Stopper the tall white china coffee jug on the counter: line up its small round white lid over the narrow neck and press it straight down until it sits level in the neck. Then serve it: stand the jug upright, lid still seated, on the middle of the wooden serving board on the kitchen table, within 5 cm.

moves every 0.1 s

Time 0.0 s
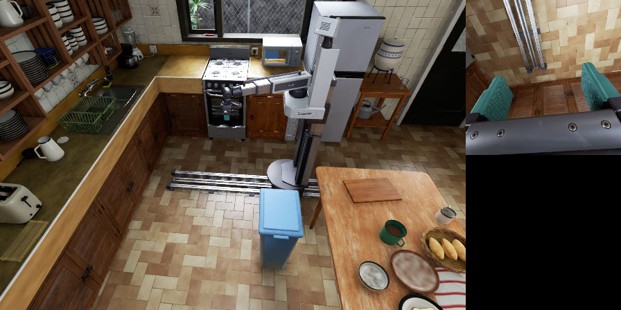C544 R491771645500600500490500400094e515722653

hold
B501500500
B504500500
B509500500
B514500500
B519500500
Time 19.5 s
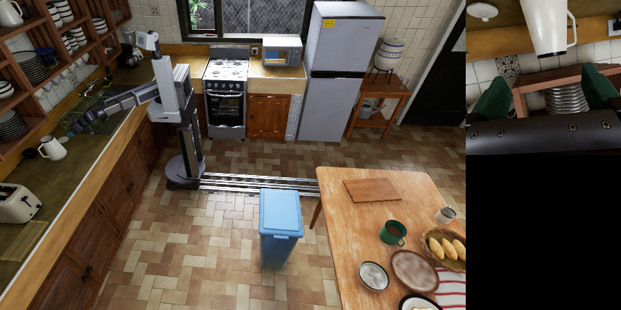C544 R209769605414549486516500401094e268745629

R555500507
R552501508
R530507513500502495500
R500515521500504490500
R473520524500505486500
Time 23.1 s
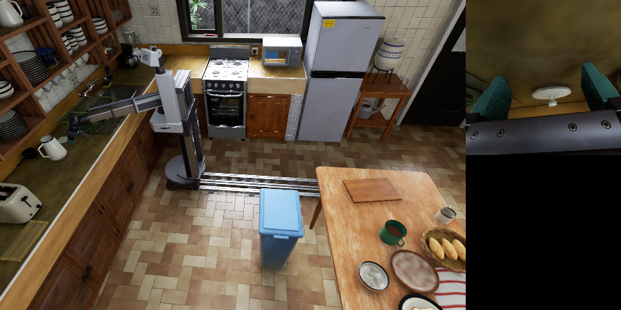C544 R178816638457590503493500400094e222772648

hold
hold
R491499500500500503460
R482496501501500505460
R472495501501500507460
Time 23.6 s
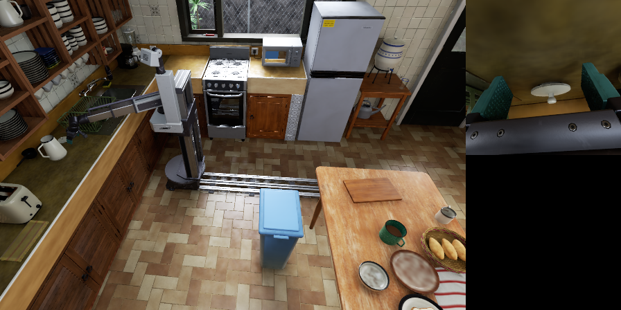C544 R175815638454589503493500400094e220772648

R465493501501499508500
R460495502500499506500
R459497503500500503460
R465498503500501501464
R472499502500500501500
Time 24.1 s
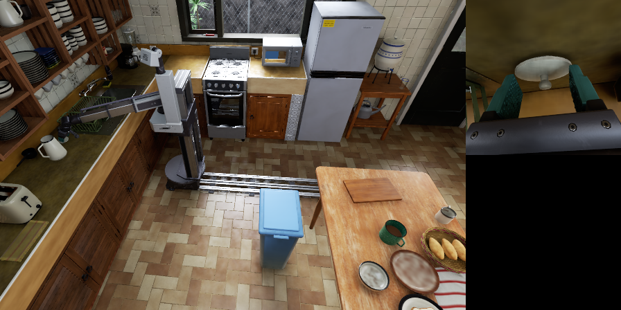C544 R158813638447585503494500400064e205772647

R481499502
R488500502
R494499500
hold
hold
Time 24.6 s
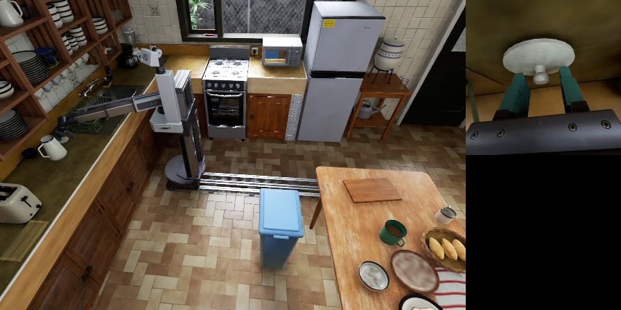C544 R150813639446584503494500400042e199772648

hold
R500500500500500500460
R500500500500500500460
R500500500500500500460
hold
R500500500500500500461
hold
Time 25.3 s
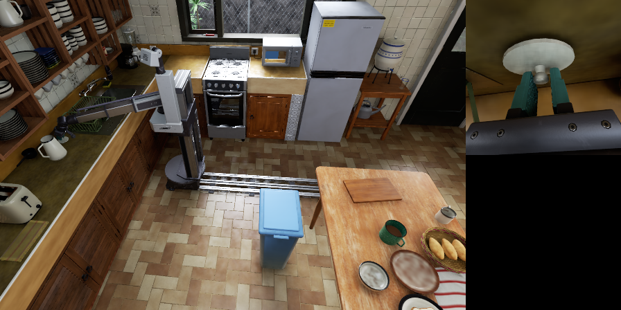C544 R150813639446584503494500400017e199772648

hold
hold
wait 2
R500497500500500503500
R500493500501500507500
R506489500501500511500
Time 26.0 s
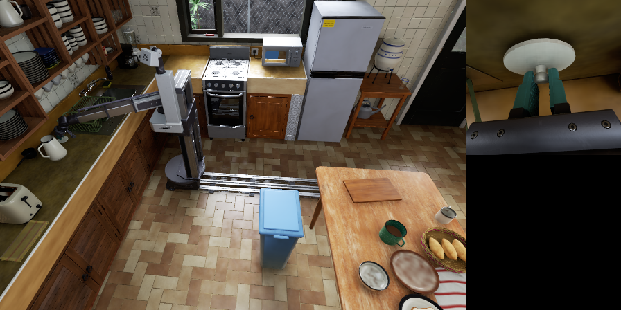C544 R150811639441581504494500400016e201772648

R514487499501501511500
R525491498501501508500
R531496497
R529500498
R521500499
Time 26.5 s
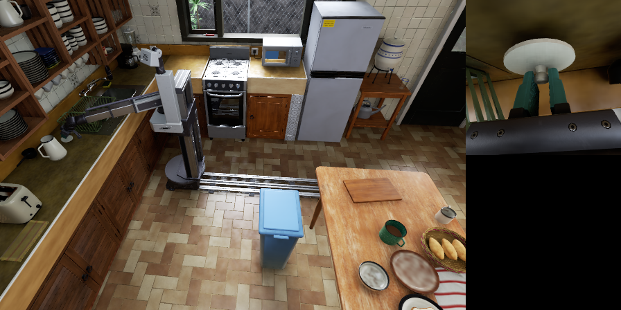C544 R163808638434575505493501400016e216772647

R511500499
hold
hold
hold
R500498500
R500494500e500494501
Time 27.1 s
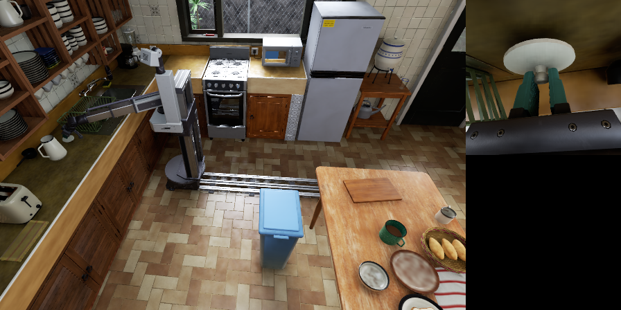C544 R165808638434575505493501400016e219772647

R500488500e500489501
R500483500e501483501
R500477500e502479501
R500472500e503477501
R500470500e503476501
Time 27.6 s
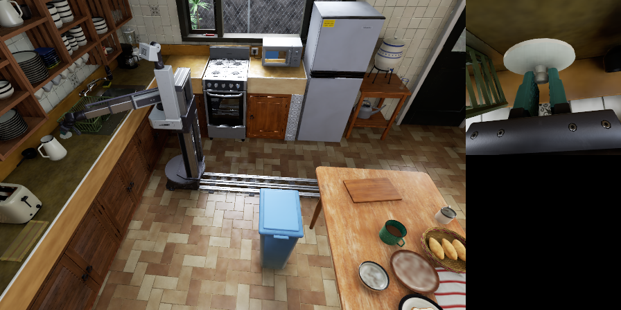C544 R165798638433574505493501400016e219763647

R501470500e503476501
R501471500e502476501
R500472500e501476501
R500473500e500477501
R500472500e501476501
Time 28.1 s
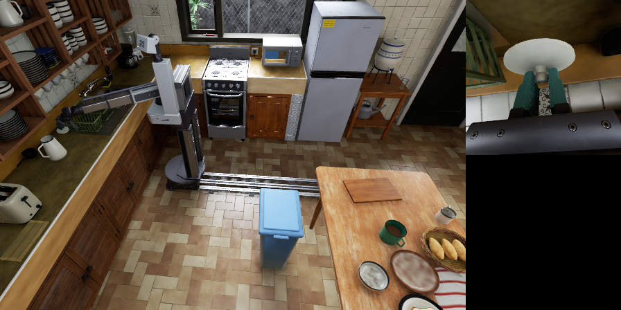C544 R165785638433574505493501400016e220750647

R500472500e501476501
R500471500e501476501
R500472500e501476501
R500472500e501476501
R500472500e500476501
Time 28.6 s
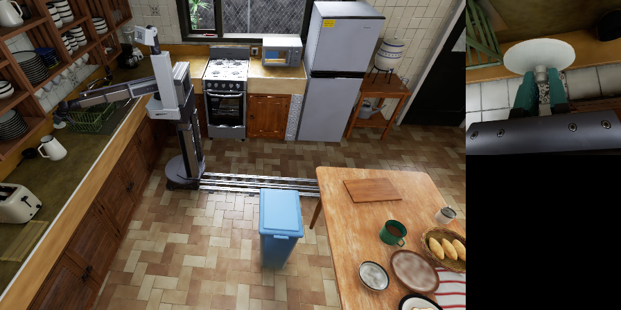C544 R165774638433574505493501400016e220738647

R500472500e501476501
R500473500e500476501
R500477500e498476501
R500484500e498482501
R500492500e499491501
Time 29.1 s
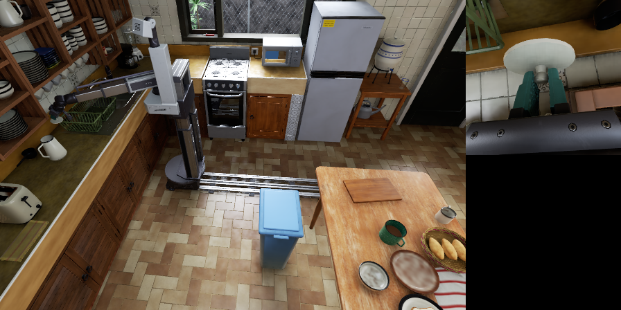C544 R165762638434575505493501400016e219726647

hold
hold
R505503497499500498500
R510506494499500495500
R516509488499501491500
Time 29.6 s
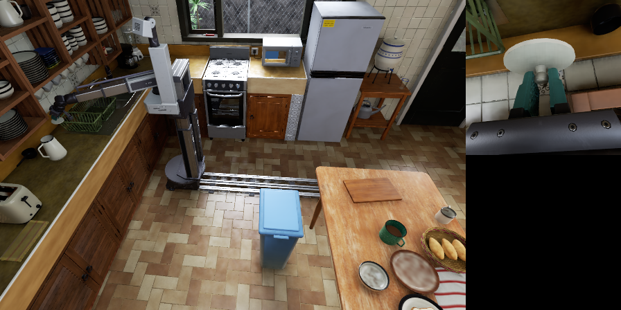C544 R167763636438578504493500400016e220725646

R517511480499501489500
R510509467499501491500
R502505454499500495500
R495502448
R492501448
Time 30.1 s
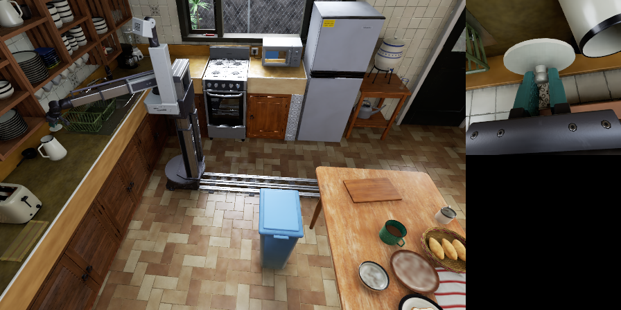C544 R170766619446584504492500400016e218725631

R489500450500500500500
R488500453
R487499461
R487499471
R490499481
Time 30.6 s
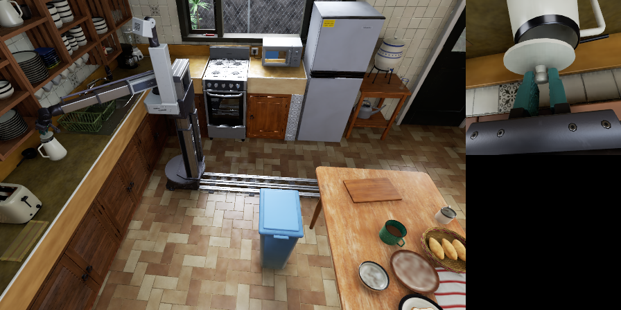C544 R164766596446584504492500400016e211725610

R493500488
hold
R499500499
hold
hold
R500502500
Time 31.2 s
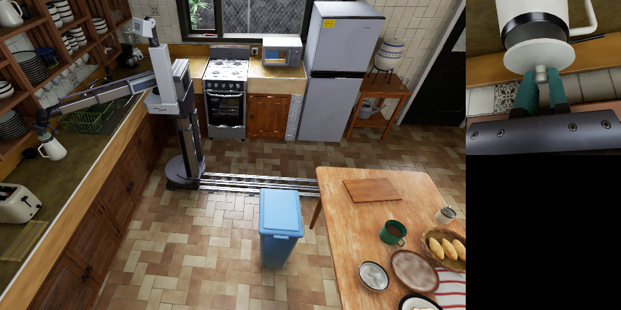C544 R163766594446584504492500400016e209725607

R500508500e500508500
R500514500e500515500
R500516500e500516500
R500511500e500511500
hold
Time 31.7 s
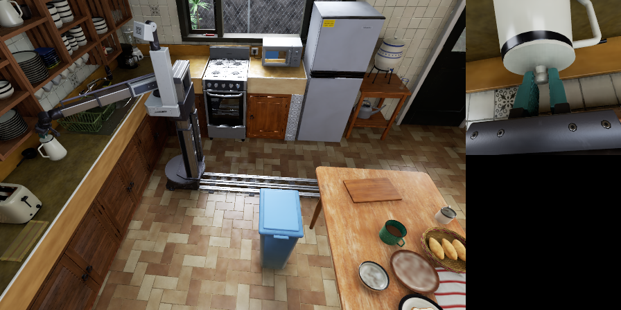C544 R163772594445584504492500400017e209731607

hold
R499502500500500499540
R499502500500500499540
R499502500500500499540
R499502500500500499540
R499502500500500499540
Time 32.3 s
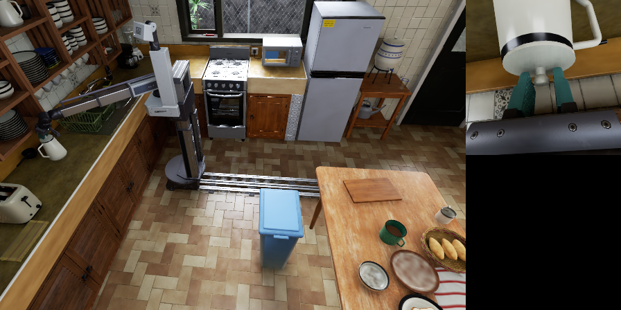C544 R163772594446584504492500400032e209731607

R500500500500500500540
R500499500500500500540
R500500500500500500540
R500500500500500500540
hold
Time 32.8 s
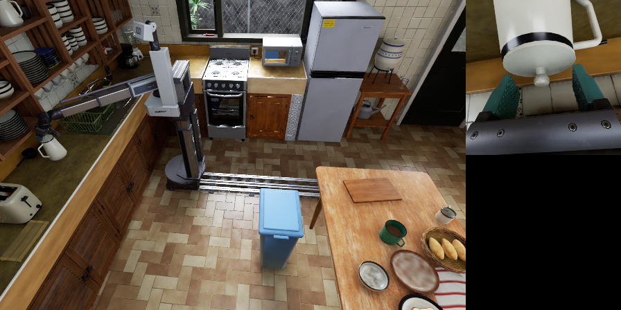C544 R163772594446584504492500400072e209731608

R500500500
hold
hold
hold
R500501500
R500506500e500506500
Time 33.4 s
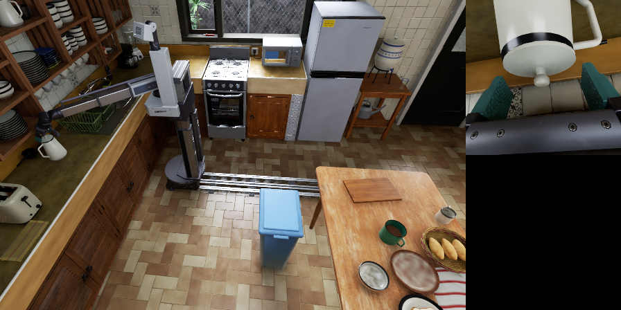C544 R163772594446584504492500400094e209731608

R500513500e500513500
R500518500e500518500
R500517500e500517500
R500510500e500510500
hold
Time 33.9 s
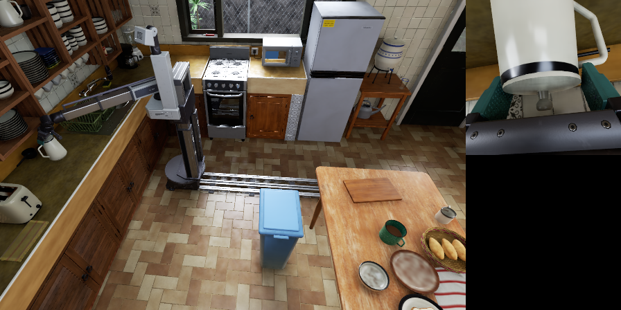C544 R163779594446584504492500400094e209738608

R500500500
hold
hold
R500500500500500500460
R500500500500500500460
R500500500500500500460
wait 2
R500500500500500500460
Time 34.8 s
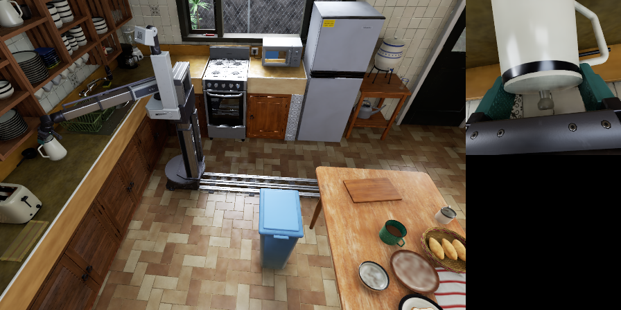C544 R163779595446584504492500400086e209738608

R500501499500500500490
R500501499500500500490
R500501499500500500490
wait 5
R500499499
R500493499e500493500
R500486499e499486500
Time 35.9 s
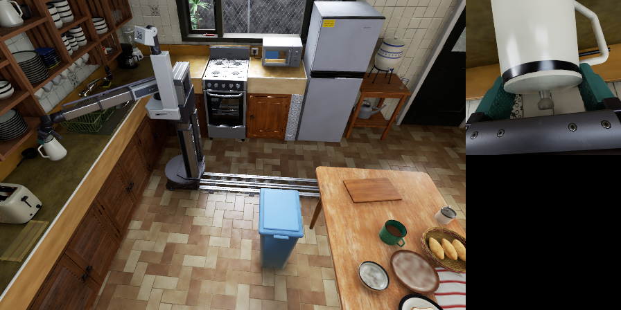C544 R163778594446584504492500400086e209737607

R501481500e500482500
R501482501e502485500
R501490500e500492500
Re500498500
hold
hold
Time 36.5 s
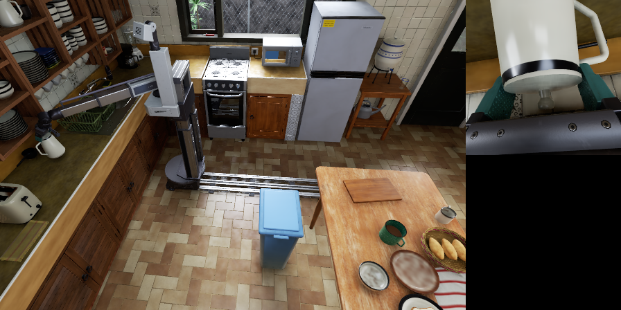C544 R163772594446584504492500400086e209731607

hold
B499500501
B497500505
B494500511
B490500517
B486501523
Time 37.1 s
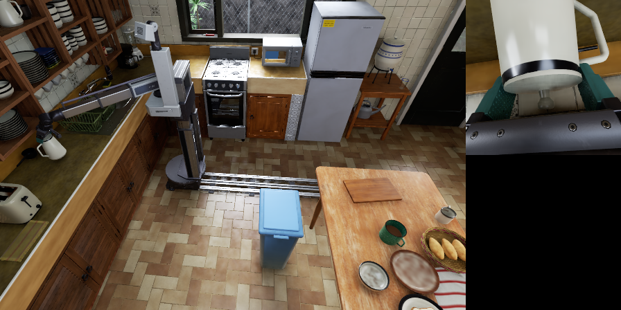C544 R168772588446584503495500400086e214731603

B483501529
B480501534
B476502538
B471503543
B467505549
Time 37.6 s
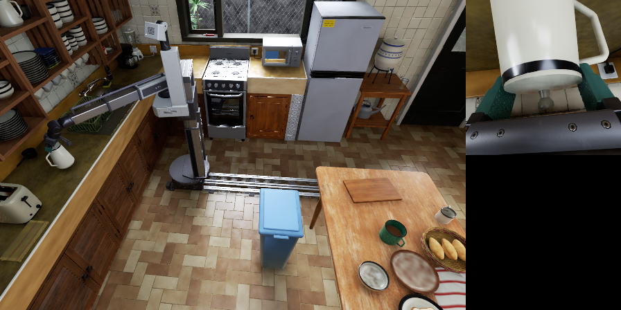C544 R197772563446584496507500400086e241731583

B463507554
B459508558
B456511561
B452515565
B448518569
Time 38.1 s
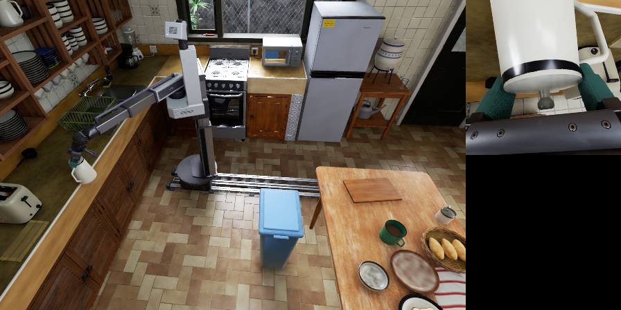C544 R256772525448584485528500404086e295731554

B445522573
B443527576
B442531578
B440536580
B441541581
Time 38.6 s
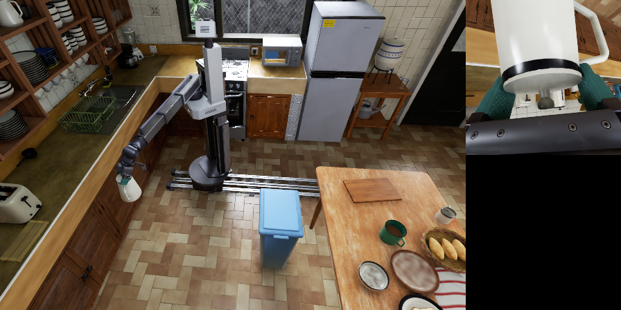C544 R347772488454584471554500416086e376731527

B441546582
B443550583
B445555585
B448559586
B453561584
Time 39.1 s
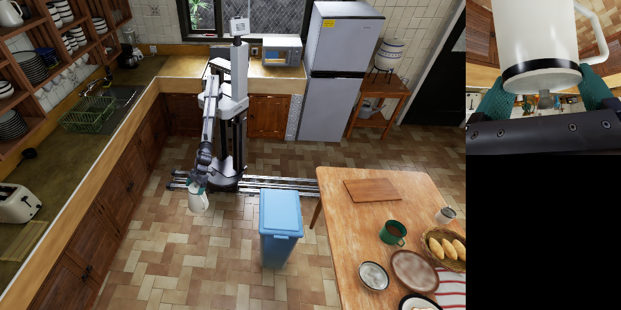C544 R458772467465584458577500436086e474731513

B457563584
B461565584
B466565583
B471565581
B477563579
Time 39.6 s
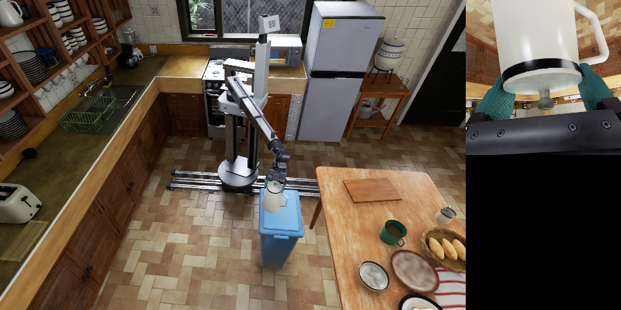C544 R569772469479584450592500461086e570731517

B482561576
R499499501 B486558573
B489555571
B493551568
B497546563
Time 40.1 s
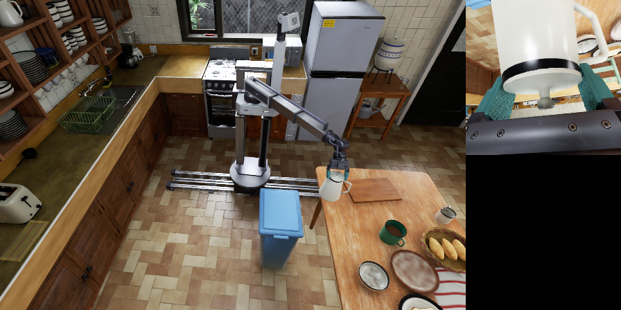C544 R659772488493584446599500487086e647731535

B499542558
B500538554
B502534550
B503530546
B503525541
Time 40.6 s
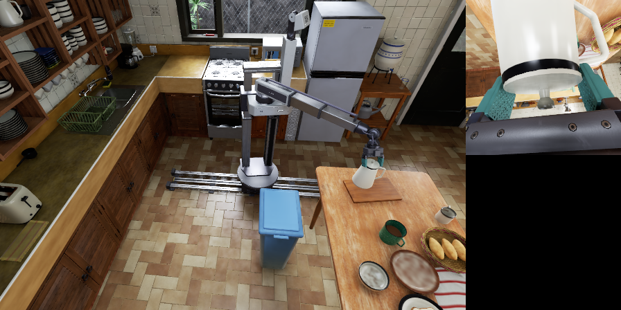C544 R712772510503584446600500505086e696731555

B503521536
B504517530
B503514524
B502511519
B502508514
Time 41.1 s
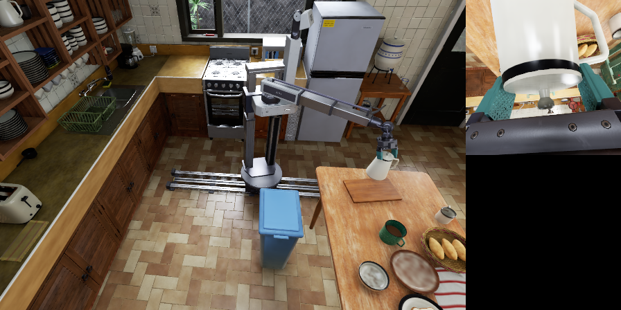C544 R743772528509584447599500517086e719731569

B502504508
hold
hold
hold
hold
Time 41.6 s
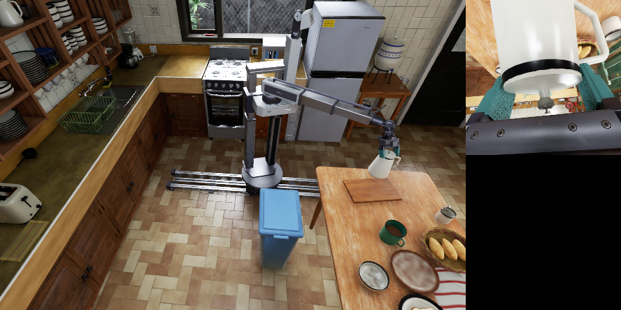C544 R746772530510584447598500518086e721731571

hold
hold
hold
hold
R497497493500501500500
R494497486
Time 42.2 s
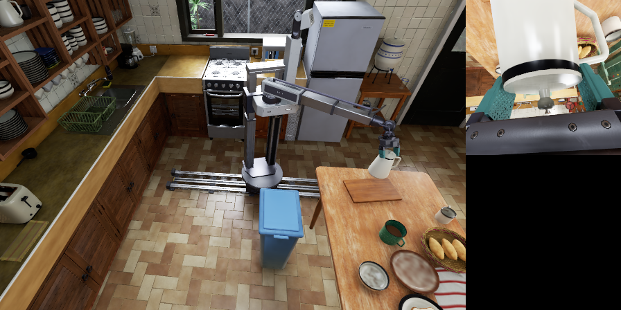C544 R746772529510584447598500518086e721731570

R493498484499502500500
R494499488
R497499494
hold
hold
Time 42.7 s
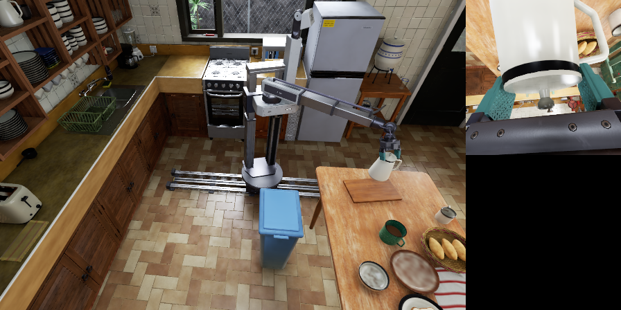C544 R744771523509584446599500516086e720731565

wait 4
R499500501
hold
hold
R499501501e500504501
R500506501e500508501
R500513501e500515501
R500519501e500519500
R499525501e500522499
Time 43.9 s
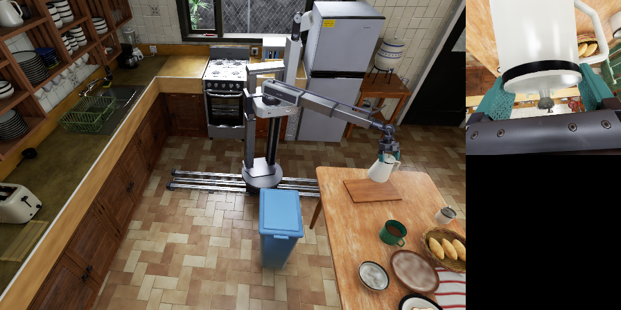C544 R744776523509584446599500516086e720735565

R499527501e500524498
R499527501e500524499
R500527501e500523499
R500527501e501524499
R500527501e500524500
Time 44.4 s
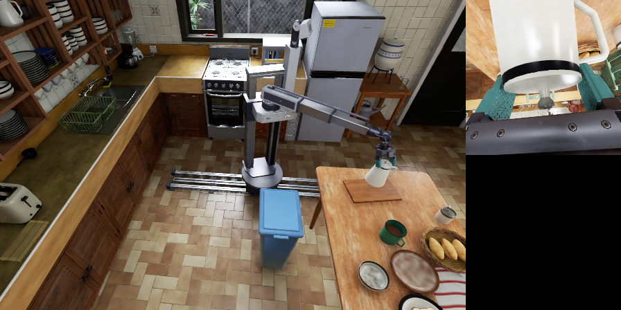C544 R744789523509584447599500516086e720748565

R499527501e500523500
R499526501e500524500
R499527501e500523499
R500526501e500523500
R500526501e500523500
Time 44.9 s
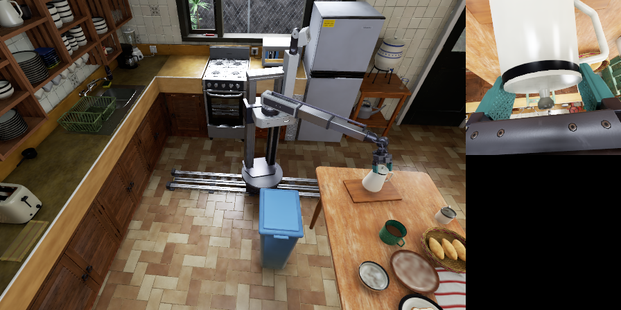C544 R744801523509584447599500516086e720760565

R500523501e500524501
R499518501e499521502
R499510501e500512500
Re500504499
hold
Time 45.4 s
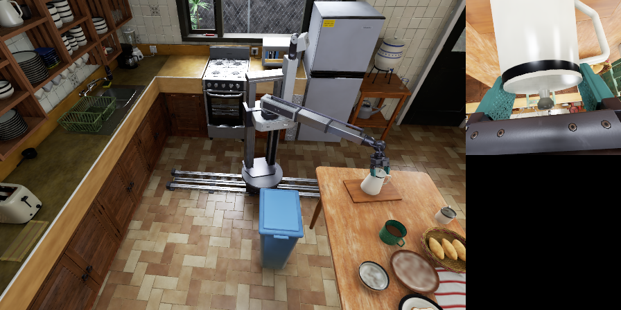C544 R743809524509584446599499516086e719768566

hold
R502500500500500501510
R502502499
hold
hold
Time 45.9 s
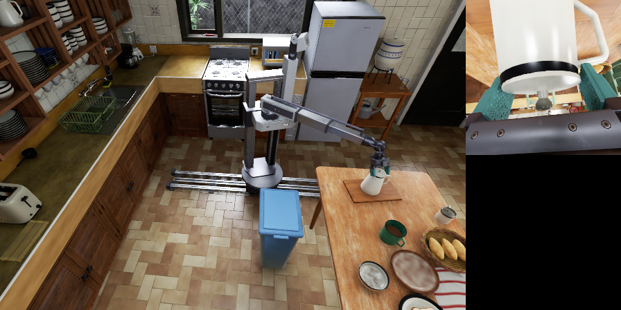C544 R744809523509584446599500516094e720768565

hold
R499498500498500500500
R500495500495500499500
R500491504491500499500
R499488510489499498500
